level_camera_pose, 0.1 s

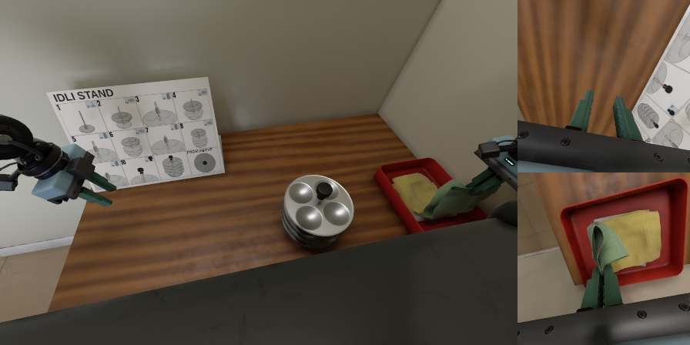R 519 415 259, 0 100 0, -19 0 98, 4. L -365 423 248, 25 97 4, -16 0 99, 30. Base. Camera 566, 0 80 60, 100 0 0
R630604315500600500481500598004 L409606312525597504484500599030 B500500500

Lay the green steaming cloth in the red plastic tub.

R629608317501600497481503598006
